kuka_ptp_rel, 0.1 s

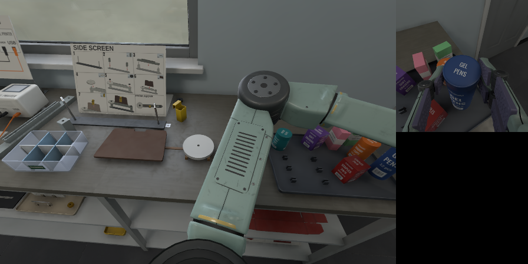R joints 16 107 85 108 130 90 -91, 538 -562 178, 70 -47 -53, -56 -83 0, 50. Torso joints 555. Base. Head 0 44. Camera 238 0 509, 72 0 -69, 0 -100 0

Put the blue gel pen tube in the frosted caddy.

PTP_REL {A1 -0.18, A2 0.96, A3 -2.26, A4 -1.14, A5 -1.50, A6 0.80, A7 2.04}
GRIP(39.5)
